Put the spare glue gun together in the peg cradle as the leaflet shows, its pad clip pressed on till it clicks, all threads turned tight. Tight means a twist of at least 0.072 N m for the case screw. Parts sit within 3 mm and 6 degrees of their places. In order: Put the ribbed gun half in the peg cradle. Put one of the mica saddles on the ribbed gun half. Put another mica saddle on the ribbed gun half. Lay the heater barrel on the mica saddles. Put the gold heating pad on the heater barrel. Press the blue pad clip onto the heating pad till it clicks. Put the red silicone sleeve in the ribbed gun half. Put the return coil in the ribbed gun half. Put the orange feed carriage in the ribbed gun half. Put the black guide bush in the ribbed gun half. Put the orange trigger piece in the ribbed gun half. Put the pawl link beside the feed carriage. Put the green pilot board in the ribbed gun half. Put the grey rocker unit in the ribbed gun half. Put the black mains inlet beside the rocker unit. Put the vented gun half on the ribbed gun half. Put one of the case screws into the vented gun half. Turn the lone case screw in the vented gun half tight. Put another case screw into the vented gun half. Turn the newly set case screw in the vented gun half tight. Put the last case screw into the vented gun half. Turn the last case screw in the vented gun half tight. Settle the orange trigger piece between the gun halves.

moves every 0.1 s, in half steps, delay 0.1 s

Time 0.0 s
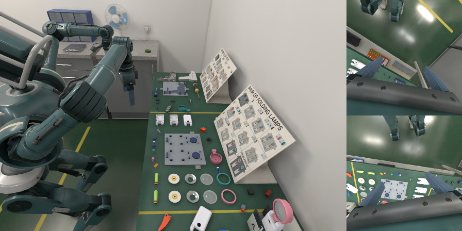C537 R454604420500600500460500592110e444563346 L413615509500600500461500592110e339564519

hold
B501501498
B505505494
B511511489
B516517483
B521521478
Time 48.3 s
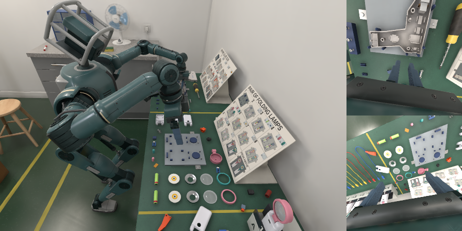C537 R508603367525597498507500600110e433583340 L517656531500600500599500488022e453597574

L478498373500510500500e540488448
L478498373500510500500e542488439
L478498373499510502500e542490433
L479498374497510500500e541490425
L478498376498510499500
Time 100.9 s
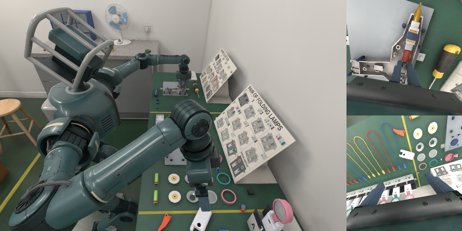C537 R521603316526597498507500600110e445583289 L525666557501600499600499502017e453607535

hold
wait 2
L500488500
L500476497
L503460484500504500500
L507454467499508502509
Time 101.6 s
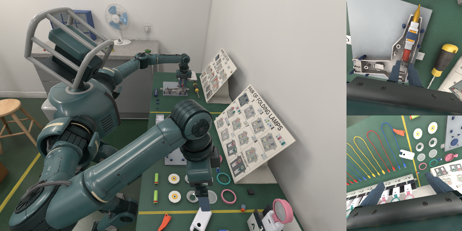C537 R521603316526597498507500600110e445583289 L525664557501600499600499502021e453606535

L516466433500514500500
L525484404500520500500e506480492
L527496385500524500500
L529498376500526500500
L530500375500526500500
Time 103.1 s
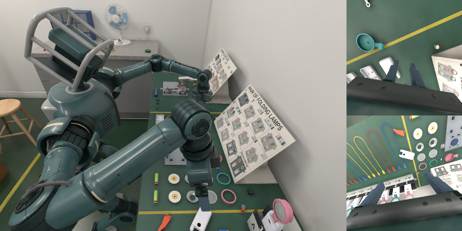C537 R521603316525597498507500600110e445583289 L546656469500600500580500440030e480599505

L524502398498522499500
L516508427498514499500
L509514461500508500500
L506512484
hold
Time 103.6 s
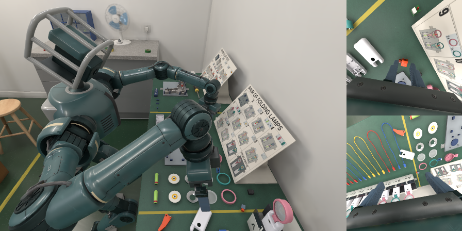C537 R521603316526597498507500600110e445583289 L551658446499600500569501428030e488601486

hold
hold
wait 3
L498504499
L497512497
L498526499498502499500
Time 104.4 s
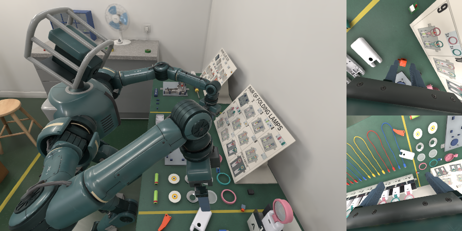C537 R521603316526597498507500600110e445583289 L551659445500600500569500428030e488602485

L500540500
L500542500500500500500
L500538500
L500524500
L500510500
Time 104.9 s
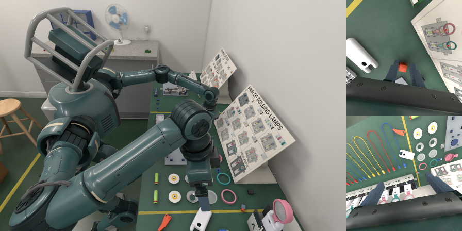C537 R521603316526597498507500600110e445583289 L551668445500600500569500427030e488606486

hold
L500502500
L500500500500500500482
hold
hold
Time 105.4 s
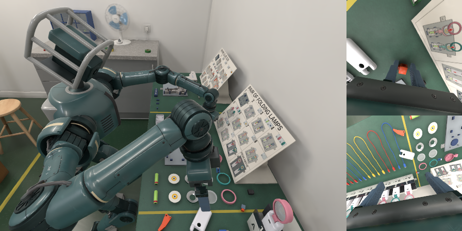C537 R521603316526597498507500600110e445583289 L551670445500600500569500427026e488607486

hold
hold
hold
L500500500500500500493
hold
L500500500500500500504
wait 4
L500490500
L499474502
L500452503e497472500
L498440509500498500500e493462505
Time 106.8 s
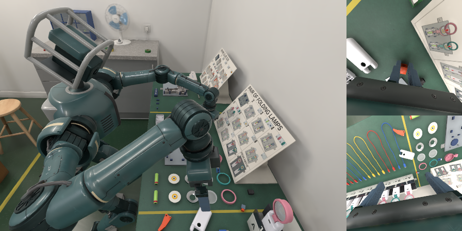C537 R521603316525597498507500600110e445583289 L551667445500600500569500427019e488606486

L492444532500492500500
L486460561500486500500
L479480592499480502500
L474494613499476502500
L472500622500474500500e455494590
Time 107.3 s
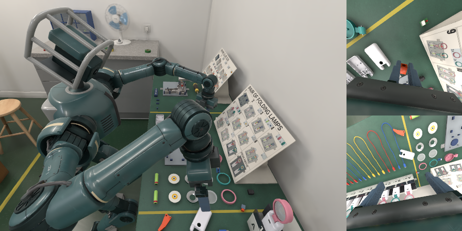C537 R521603316526597498507500600110e445583289 L548655458500600499575500434019e484599497

L471500624502474501500e452496580
L470500625502474501500e449500575
L471500626500472500500e446502569
L471500626500472500500e446506562
L470500625502474501500e448508553
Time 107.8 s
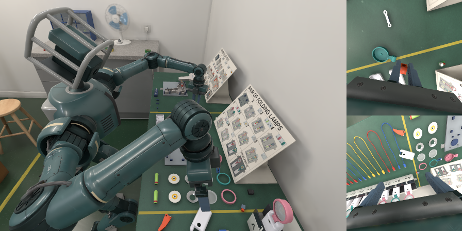C537 R521603316525597498507500600110e445583289 L540655491500600499589499455019e470599519

L470500625502474501500e452506546
L471500624500472500500e455506538
L471500624500472500500e461508532
L471500624502474501500e467508525
L471500624502474501500e472506518
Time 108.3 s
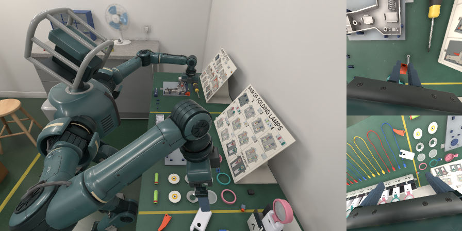C537 R521603316525597498507500600110e445583289 L532655526500600499598500480019e457601531

L472502619500474500500
L477506597500480500500
L484510567503486500500
L492518535503492500500
L498524512
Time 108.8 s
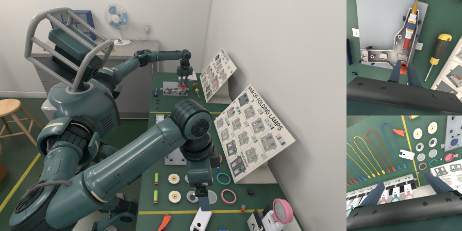C537 R521603316526597498507500600110e445583289 L525656553500600499600500500019e453603534

L502518501
L501508498
hold
L500500500
hold
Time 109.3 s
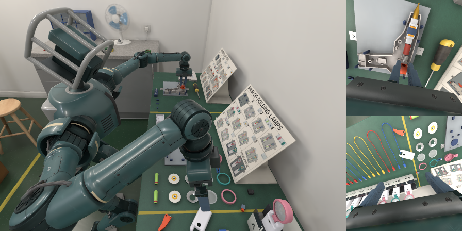C537 R521603316526597498507500600110e445583289 L525660555500600500600500501019e453605535

hold
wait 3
L500500497
L499502494
L498508496
L498514499
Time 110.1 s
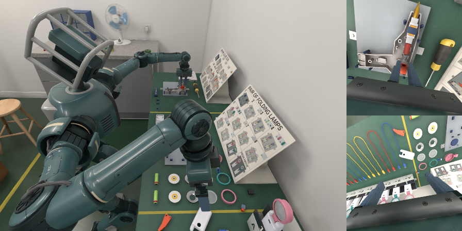C537 R521603316526597498507500600110e445583289 L525660554500600500600500501019e452605535

L500514503
L502512504
L502514504
L500514503
L499512502
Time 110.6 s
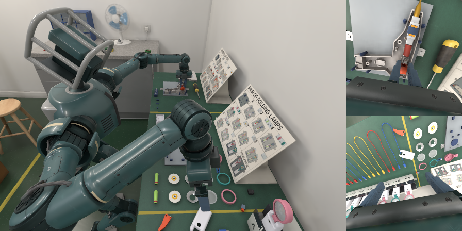C537 R521603316526597498507500600110e445583289 L525664555500600500600500501019e453606535

L499510502
hold
hold
hold
L501500498500500500510
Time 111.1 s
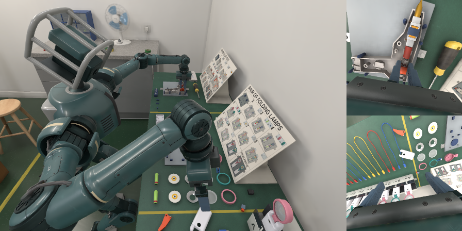C537 R521603316526597498507500600110e445583289 L525666555500600500600500501019e453607535

L501500498500500500505
hold
hold
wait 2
L500488500
L500476497500498500510
